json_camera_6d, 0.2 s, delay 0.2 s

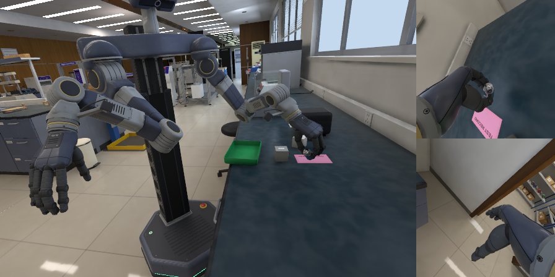R -307 120 464, 10 93 35, 9 34 -93, 96, tips 15 -12 123, 21 106 124, 4 106 125, -13 107 122, -28 104 102. L 362 51 720, 27 88 40, -59 -18 79, 20, tips 15 -28 124, 23 -64 126, 6 -62 125, -10 -43 56, -22 -41 51. Camera 417, -10 -93 -36
{"right": {"position": [-0.307, 0.120, 0.464], "rotation": [0.991, -0.121, 0.050, 0.089, 0.345, -0.934], "gripper": 0.096, "thumb": [0.015, -0.012, 0.123], "index": [0.021, 0.106, 0.124], "middle": [0.004, 0.106, 0.125], "ring": [-0.013, 0.107, 0.122], "little": [-0.028, 0.104, 0.102]}, "left": {"position": [0.362, 0.051, 0.720], "rotation": [-0.760, 0.448, -0.471, -0.593, -0.179, 0.785], "gripper": 0.020, "thumb": [0.015, -0.028, 0.124], "index": [0.023, -0.064, 0.126], "middle": [0.006, -0.062, 0.125], "ring": [-0.010, -0.043, 0.056], "little": [-0.022, -0.041, 0.051]}}

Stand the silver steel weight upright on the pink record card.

{"right": {"position": [-0.307, 0.120, 0.464], "rotation": [0.991, -0.121, 0.050, 0.089, 0.345, -0.935], "gripper": 0.096, "thumb": [0.015, -0.012, 0.123], "index": [0.021, 0.106, 0.124], "middle": [0.004, 0.106, 0.125], "ring": [-0.013, 0.107, 0.122], "little": [-0.028, 0.104, 0.102]}, "left": {"position": [0.388, 0.036, 0.755], "rotation": [-0.770, 0.171, -0.614, -0.637, -0.168, 0.752], "gripper": 0.005, "thumb": [0.018, -0.052, 0.116], "index": [0.021, -0.049, 0.121], "middle": [0.006, -0.053, 0.121], "ring": [-0.010, -0.042, 0.056], "little": [-0.021, -0.041, 0.051]}}
